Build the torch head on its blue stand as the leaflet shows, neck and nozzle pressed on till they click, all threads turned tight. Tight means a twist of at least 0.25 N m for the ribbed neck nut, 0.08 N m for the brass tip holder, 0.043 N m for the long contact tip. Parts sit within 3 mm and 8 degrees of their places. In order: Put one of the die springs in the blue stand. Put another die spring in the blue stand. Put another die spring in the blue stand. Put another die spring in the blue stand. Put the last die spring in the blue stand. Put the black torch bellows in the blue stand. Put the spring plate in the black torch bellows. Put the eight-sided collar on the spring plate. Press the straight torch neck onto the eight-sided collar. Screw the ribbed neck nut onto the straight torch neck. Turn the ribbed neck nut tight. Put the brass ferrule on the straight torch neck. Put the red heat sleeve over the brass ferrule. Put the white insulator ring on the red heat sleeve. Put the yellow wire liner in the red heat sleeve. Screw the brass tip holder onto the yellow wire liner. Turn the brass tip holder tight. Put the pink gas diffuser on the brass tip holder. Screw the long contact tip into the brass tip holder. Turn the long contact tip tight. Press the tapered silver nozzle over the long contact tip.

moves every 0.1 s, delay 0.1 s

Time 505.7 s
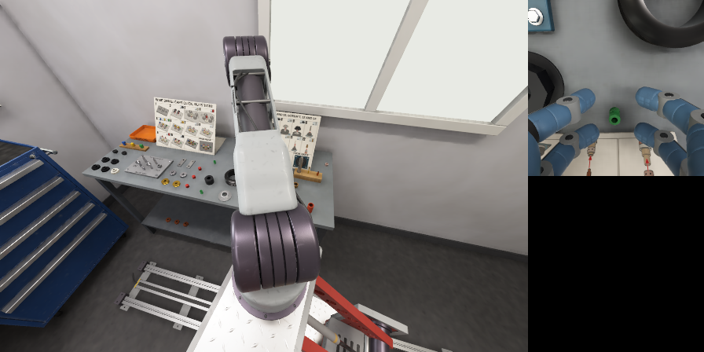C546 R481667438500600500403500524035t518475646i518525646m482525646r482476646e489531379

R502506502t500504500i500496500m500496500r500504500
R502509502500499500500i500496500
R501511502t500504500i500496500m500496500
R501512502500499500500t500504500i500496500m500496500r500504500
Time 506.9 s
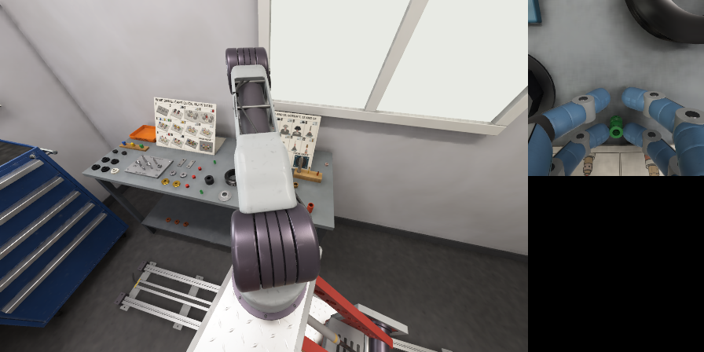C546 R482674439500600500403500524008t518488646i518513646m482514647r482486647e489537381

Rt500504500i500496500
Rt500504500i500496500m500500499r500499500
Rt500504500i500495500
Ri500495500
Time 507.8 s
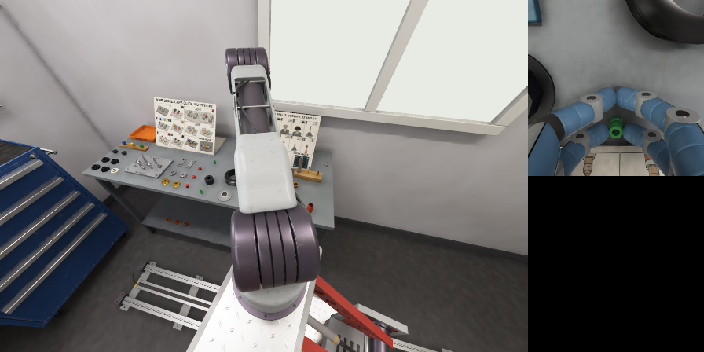C546 R482674439500600500403500524000t518494647i518507647m482514646r482485647e489537381

Rt500504498i500493497
Rr500504498
hold
R500498500
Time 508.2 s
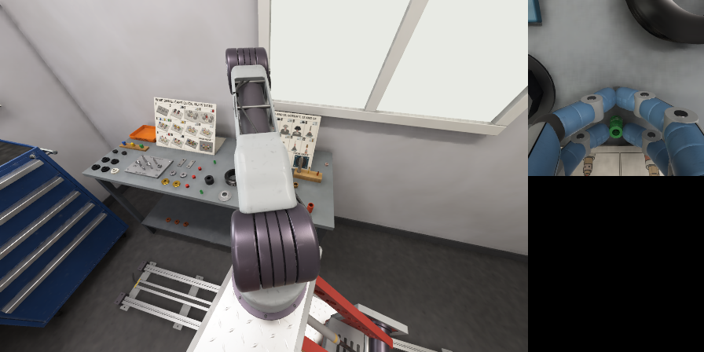C546 R482674439500600500403500524000t518494647i518506647m482513646r482486646e489537381

R500490498r500504499
R502481495
R507476483t500503498
R512475470i500495498
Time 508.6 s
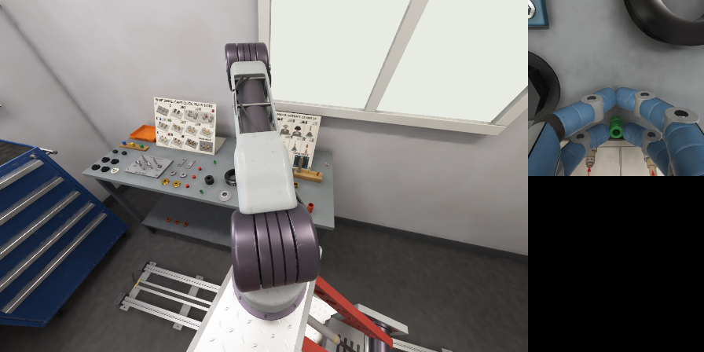C546 R482670438500600500403500524000t518494647i518506647m482513646r482486646e490533380

R515474461
R517475458
R518475457
R517475456
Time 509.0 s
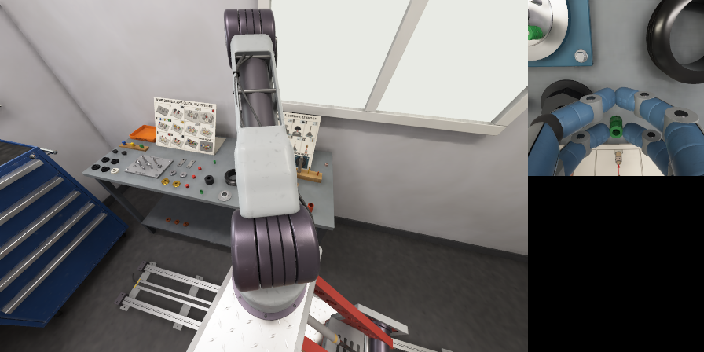C546 R488660424500600501403500524000t518494646i518506647m482513646r482486646e493517372

R517475457
R517475457t500503499
R518477456
R517483455
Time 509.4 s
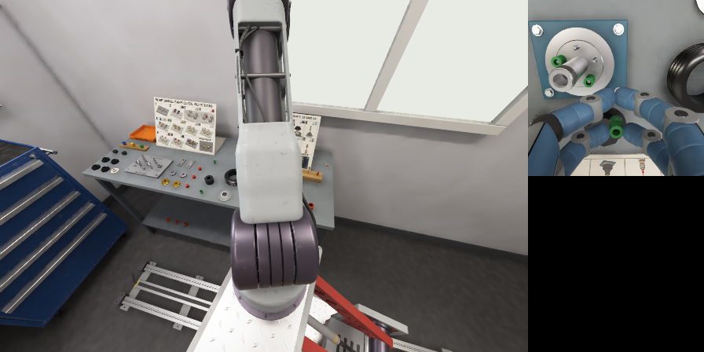C546 R495649406500600501403500524000t518494646i518506647m482513646r482486646e497502361

R516500460
R513517467i500496498
R508530481
R503534493
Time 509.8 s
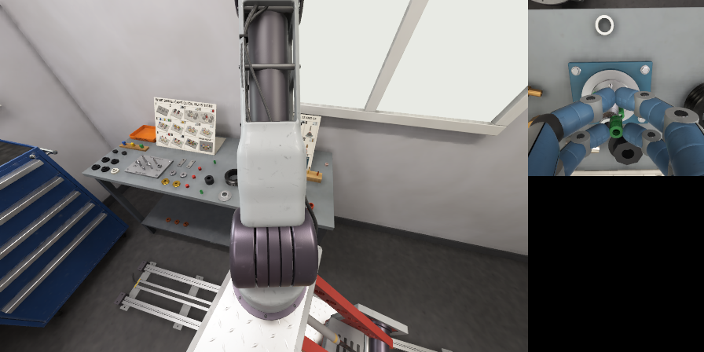C546 R501648389500600501403500524000t518493647i518506647m482513646r482486646e502496356

R500531500
R500522500t500502499
R500512500t500502498
hold
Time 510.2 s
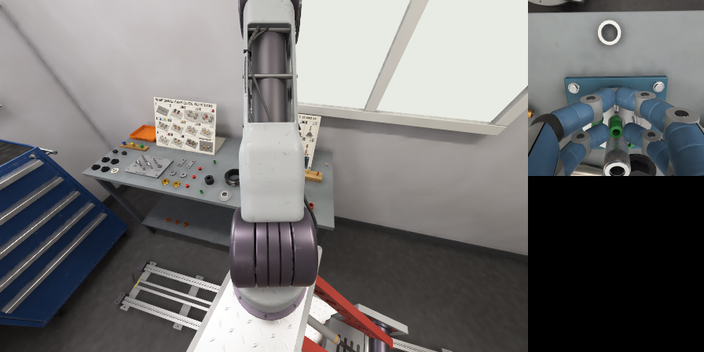C546 R502660387500600500403500524000t518493647i518506647m482513646r482486646e502505364

hold
hold
R500504501
R500508501
R500509501
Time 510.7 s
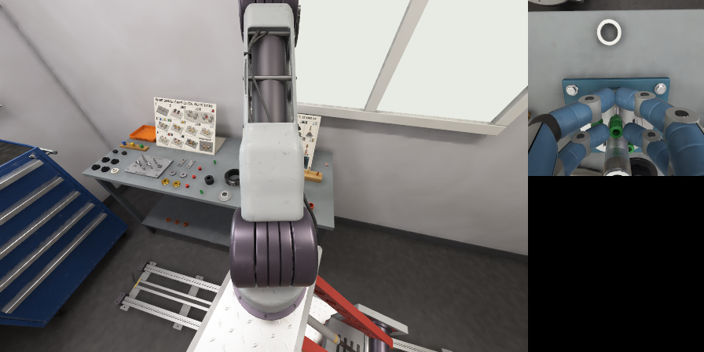C546 R502662387500600500403500524000t518493646i518506646m482513646r482486646e502506365

R500507500
R500507500
R500508500
R500508501
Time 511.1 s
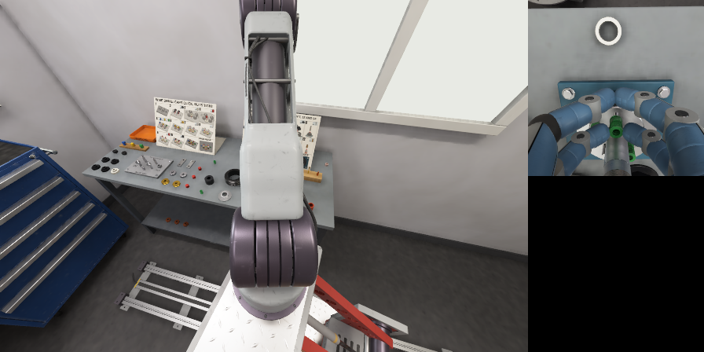C546 R502665387500600500403500524000t518493646i518506646m482513646r482486646e502509367

R500507501
hold
hold
hold
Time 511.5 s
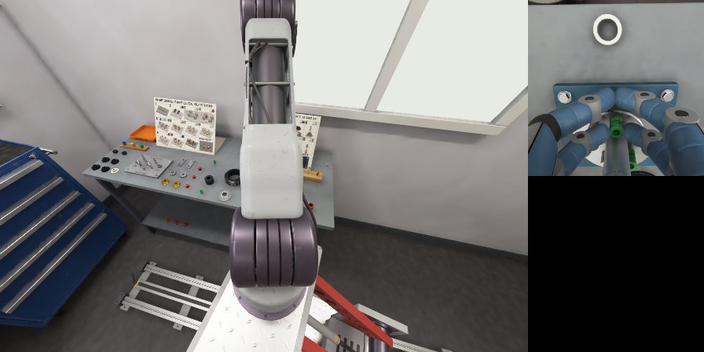C546 R502668387500600500403500524000t518493646i518506646m482513646r482486646e502512369

R500500500500501500500t500500499i500499499m500497499r500503499
Rt500492501i500508500m500503500r500497500
R500499500500501500500t500483501i500518501m500509500r500491500
R500496500500501500500t500482501i500520501m500511500r500489501
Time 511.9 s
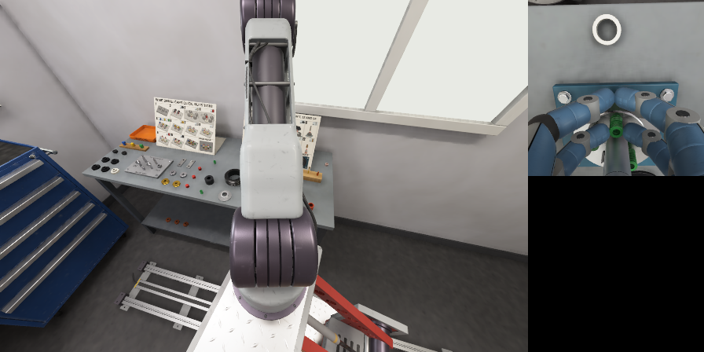C546 R502668387500600500403500525006t518488646i518510646m482515646r482485646e502512369

R500486499500500500500t500489500
R498475500500499500500i500506500r500496500
R488466501
R475464502500501500500t500501500
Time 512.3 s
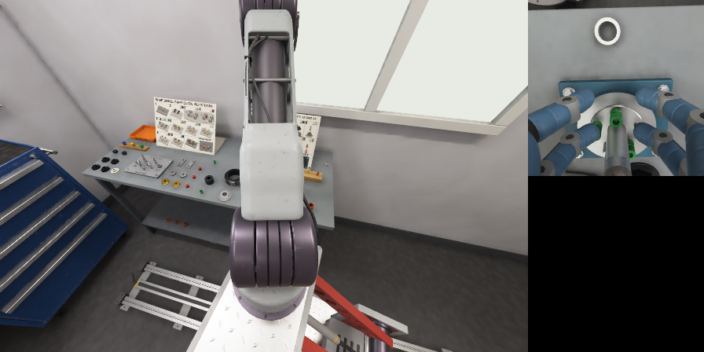C546 R501660387500600500403500525037t518473647i518526647m482525646r482475647e500504363

R460477503500502500500
R449494504500503500500i500499500
R442506505499504500500t500501500
R442508505499504500500
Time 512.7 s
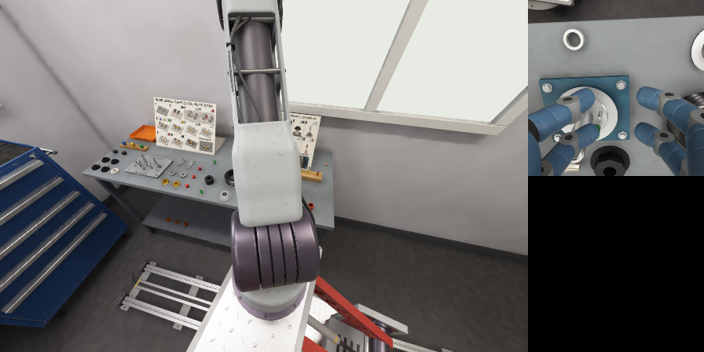C546 R483653389501600500404500528035t518474647i518526647m482525646r482475646e486501359

R442510505500504501500
R443510504500504501500
R443510505500504501500
R443509505500504501500
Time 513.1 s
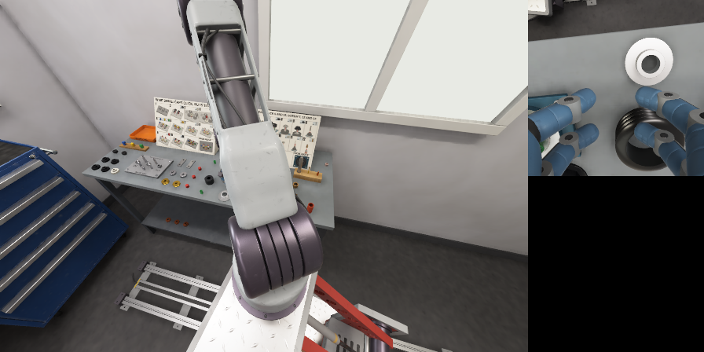C546 R462657391501600500406501533034t518475646i518525647m482525646r482475646e474505359

R443509504500504501500
R443509505500504501500
R447510505500504501500
R454510504
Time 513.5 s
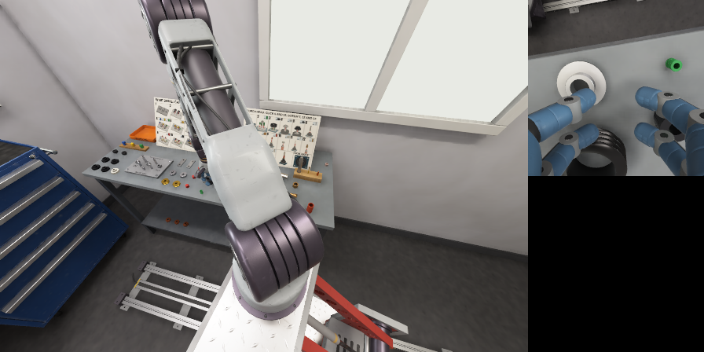C546 R438661393500600500408501538034t518475646i518525647m482525646r482475646e459512358

R467513502501502500500
R479514502
R491510501
R497504500500500501500
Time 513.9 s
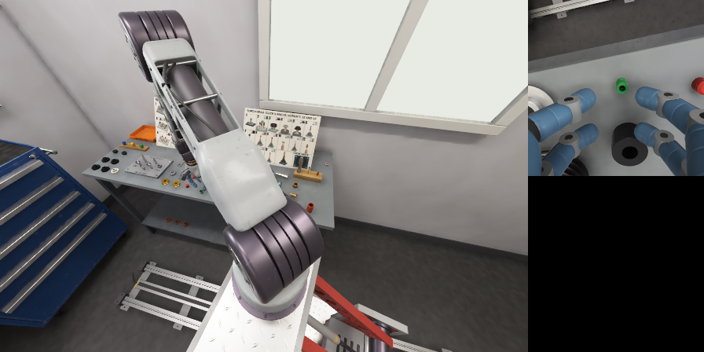C546 R424666394501600500409501541034t518475646i518525647m482525646r482475646e449520357

hold
hold
R501502502t500501500i500497500m500499500r500501500
R501505504500499500500t500505500i500494500m500495500r500504500
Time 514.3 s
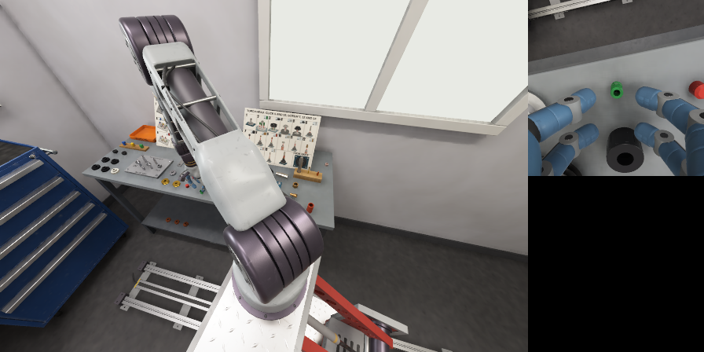C546 R423667394500600500409500541034t518475646i518525647m482525646r482475646e449521357

R501509504
R501511503500499500500t500505500i500494499m500495500r500504500
R500511501t500505500i500494499m500495500r500504500
R500510500t500505500i500495500m500495500r500504500
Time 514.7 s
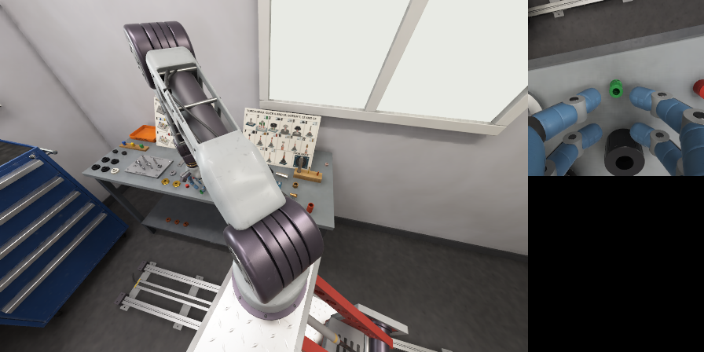C546 R423670396500600500409500540023t518480646i518519647m482520646r482479646e449523359

R500508500t500505500i500496500m500495500r500504500
R500506501t500505500i500496500m500495500r500504500
R500503500t500505500i500495500m500495500r500504500
Rt500499500i500501500m500495500r500504500
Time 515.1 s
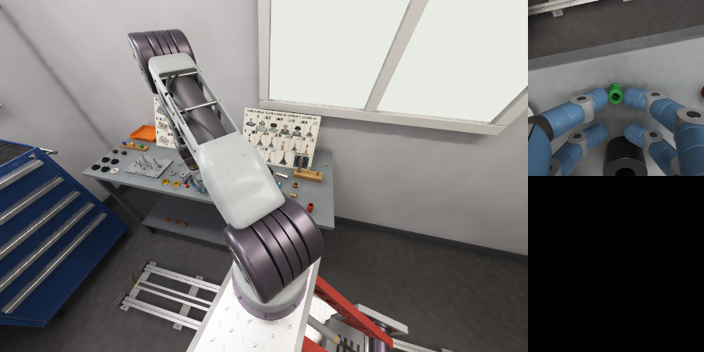C546 R423674396500600500408500540011t518487647i518514647m482514647r482484646e448526360

R500501500500501500500t500499500i500501500m500495500r500504500
Ri500500499m500495500r500504500
Rm500495500r500505500
Rm500495500r500505500
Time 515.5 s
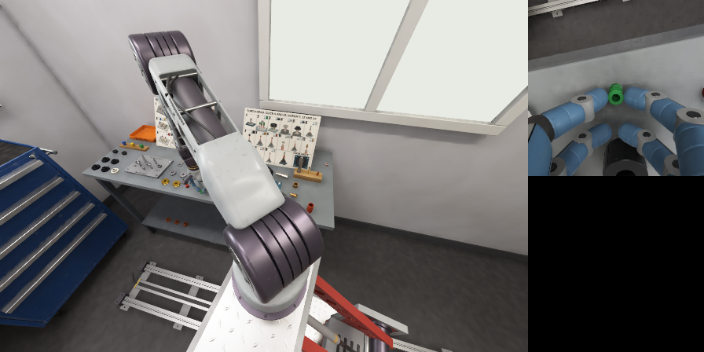C546 R423674396500600500409500541013t518486647i518515647m482508647r482489646e448527361

Rr500505500
Rr500505500
Rt500506498i500493498m500492497r500507497
Rt500512495i500485494m500484492r500514492
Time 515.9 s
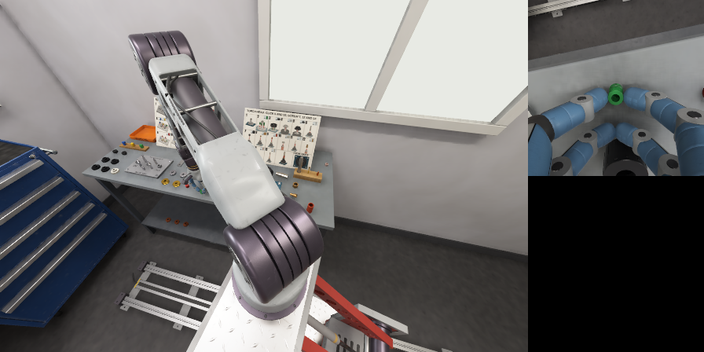C546 R423674396500600500409500541013t518486647i518515646m482506647r482492647e448527360

Rt500515493i500480491m500479488r500519489
hold
R500498500t500513494
R501489500
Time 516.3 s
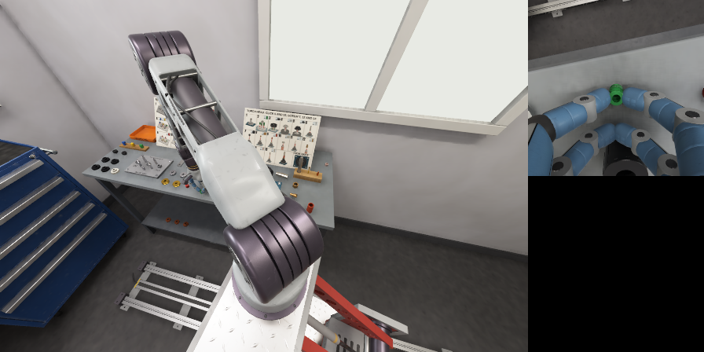C546 R423674396500600500409500541008t518489646i518513646m482504646r482493646e448527360

R505478500500501500500
R518469501500503500500
R532466503500504500500
R544471505500505500500
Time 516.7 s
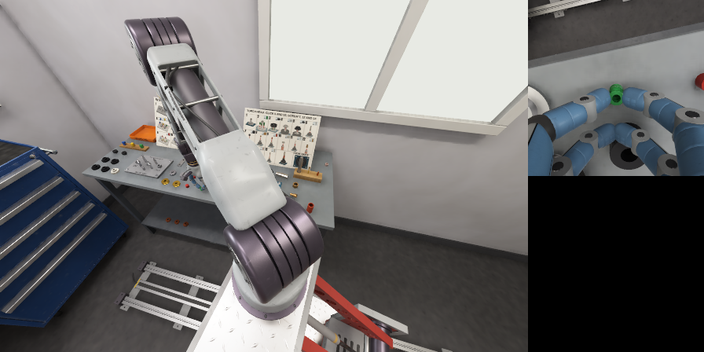C546 R427666396500600500410500543008t518489646i518513646m482504646r482493646e451520358

R551480505500506500500
R555486506499507500500
R557488506499508499500
R557489506500508499500
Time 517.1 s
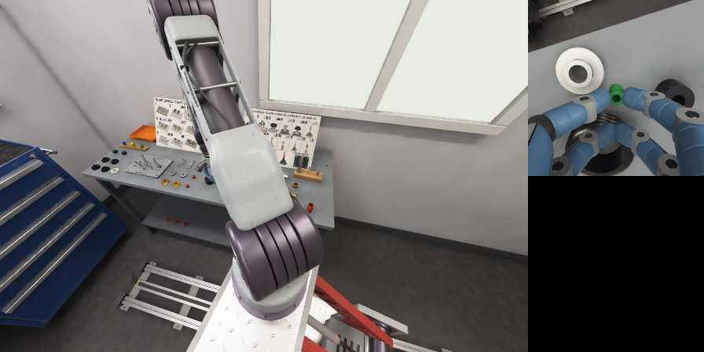C546 R447657398499600500413499550008t518489646i518513646m482504646r482493646e466509359

R557489505500508499500
R556489506500508500500
R556489506500508500500
R557489505500508499500
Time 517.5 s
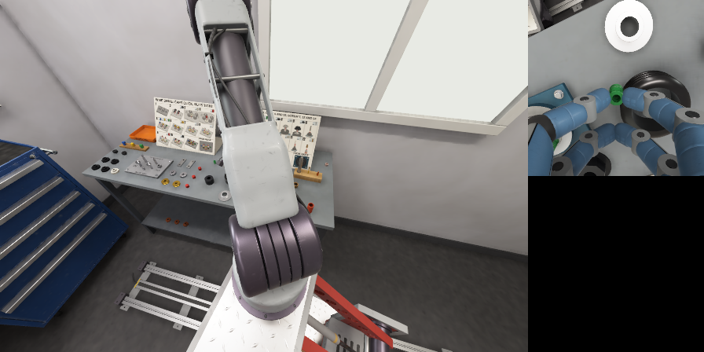C546 R470652400500600500420500560008t518489646i518513646m482504646r482493646e482504360

R557489505500507499500
R556490506500507499500
R555492506500507499500
R550497505500506499500
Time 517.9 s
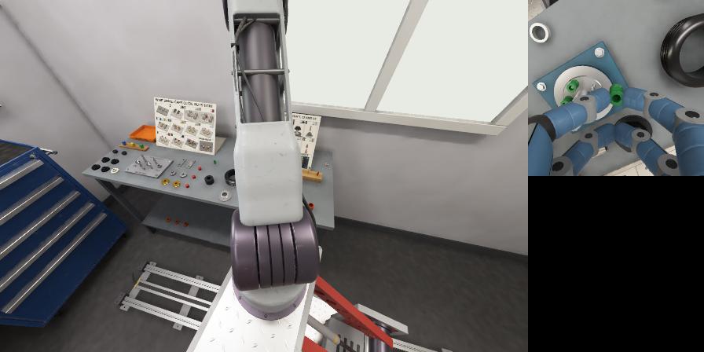C546 R494647402500600500427500568008t518489646i518513646m482504646r482493646e497500359

R542504504500504500500
R527513503500503500500
R514517502
R504513500
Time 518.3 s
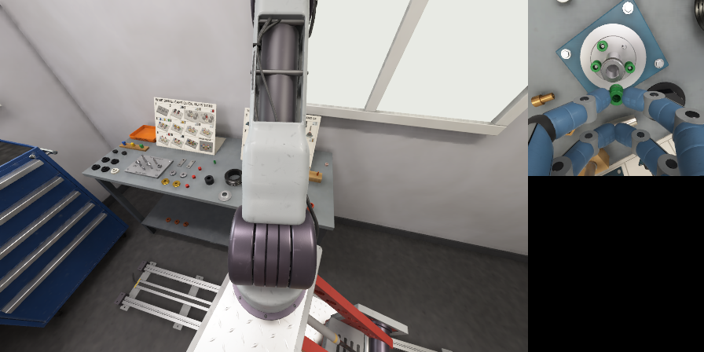C546 R511649404499600500432499573008t518489646i518513646m482504646r482493646e508501361

hold
hold
hold
R500509501
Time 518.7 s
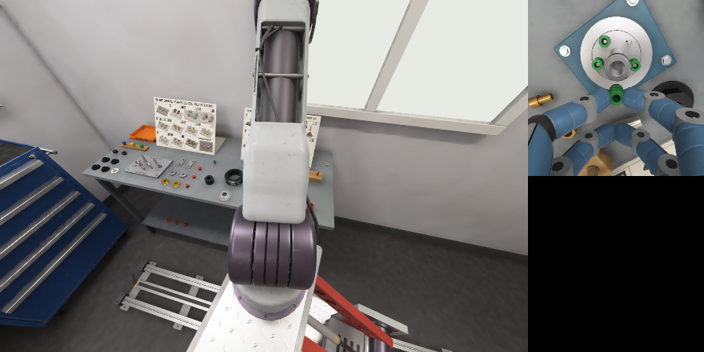C546 R513652404500600500432500573008t518489646i518513646m482504646r482493646e509503363

R501518501
R501523501
R501521500
R500518501t500512495i500480491
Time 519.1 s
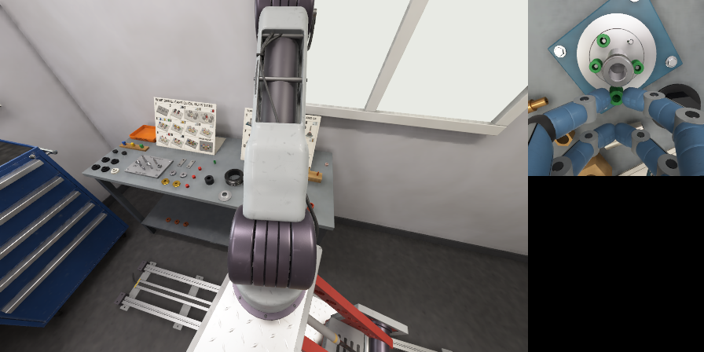C546 R513658404500600500432500573008t518489646i518513646m482504646r482493646e510508366

R500513500
R500509500
R500508500
R500508500
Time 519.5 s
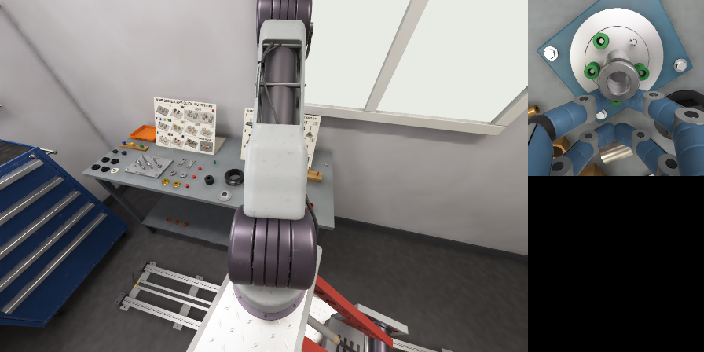C546 R513664404500600500432500573008t518488646i518512646m482504646r482493646e510513370

R500508500
R500507500
R500507500
hold
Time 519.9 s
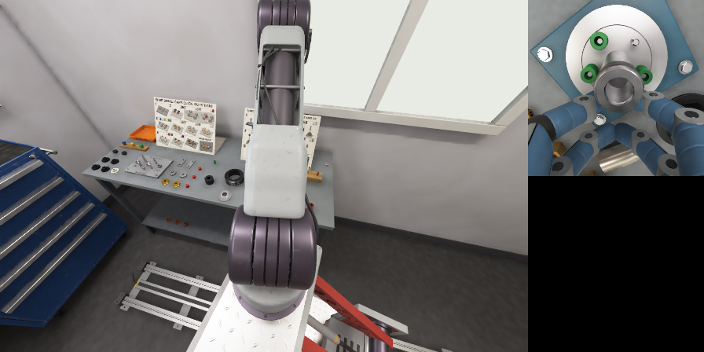C546 R513667404500600500432500573008t518488646i518512646m482504646r482493646e510515371

hold
hold
R500500500500501500500t500507498i500490496m500490495r500510496
Rt500499500i500499500m500499500r500501500
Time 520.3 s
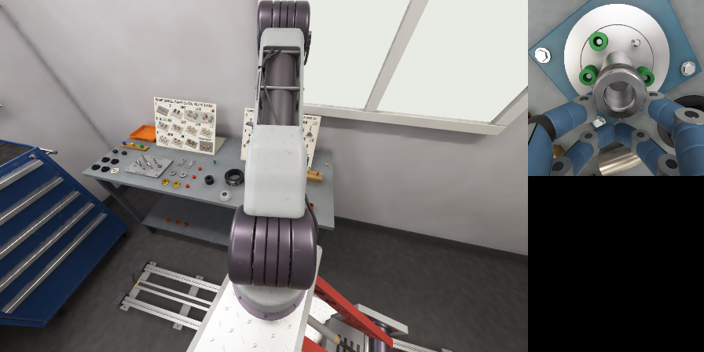C546 R513668404500600500432500573008t518488646i518512646m482504646r482493646e510516372

R500500500500501500500i500501500m500501500r500499500
R500501500500501500500
R500501500500501500500t500500499i500501499m500500499r500500499
R500500500500501500500t500499500i500501500m500501500r500499500
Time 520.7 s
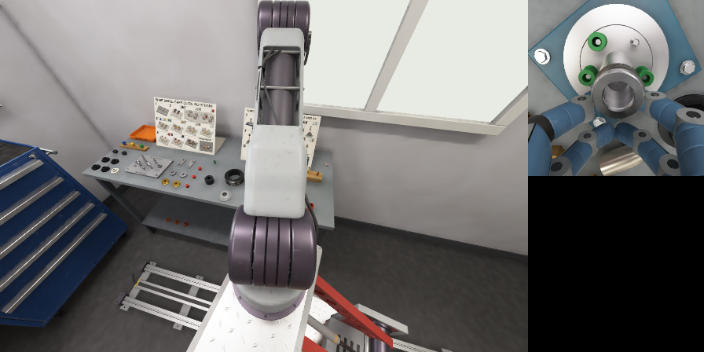C546 R513668404500600500433500574012t518486647i518514646m482506647r482492647e510516372

R500498500500501500500t500495500i500505500m500504500r500495500
R500496500t500491500i500509500m500511500r500489500
R500487500500499500500t500489500i500511500m500517500r500486500
R500477500500498500500m500515500r500488500
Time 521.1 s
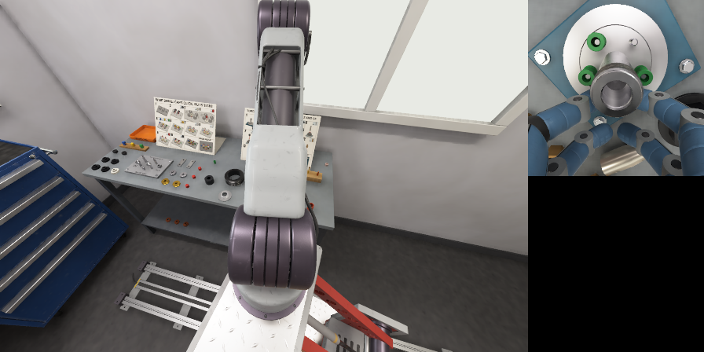C546 R513668404500600500434500575021t518481646i518519646m482510647r482487646e510516371

R498464500500498500500t500497500
R493457503500500500500i500501500
R479461509500503500500t500501500i500499500
R465474516499505500500
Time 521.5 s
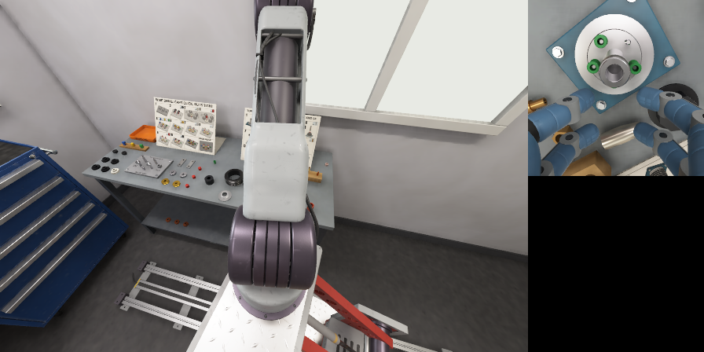C546 R511652405500600501433499574036t518474646i518526646m482525647r482475646e507503362

R455490520499507500500
R453501522500509500500
R452508522500509500500
R452509522500510501500
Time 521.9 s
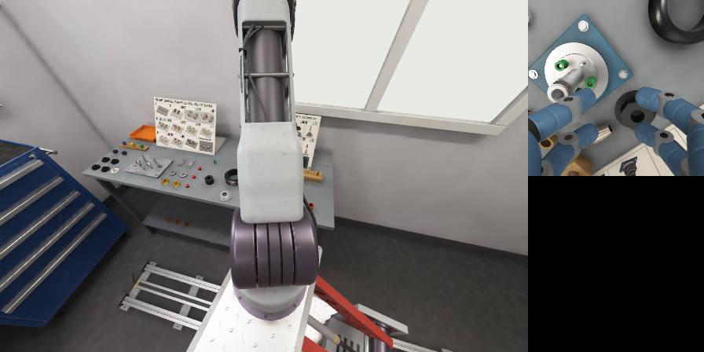C546 R495648413501600500440500580034t518475646i518525646m482525647r482475646e498504363

R452510522500510501500
R452510522501510501500
R452511521500511500500
R452510521500511500500
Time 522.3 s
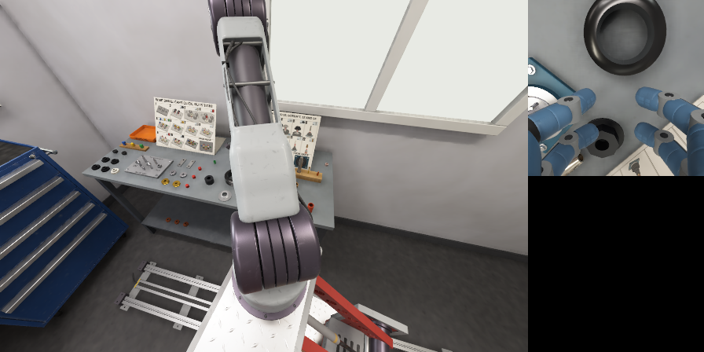C546 R472653423500600500454500589034t518475646i518525646m482525647r482475646e482514369

R452510522500511501500
R452509522501511501500
R452510522501510501500
R452510521501510501500
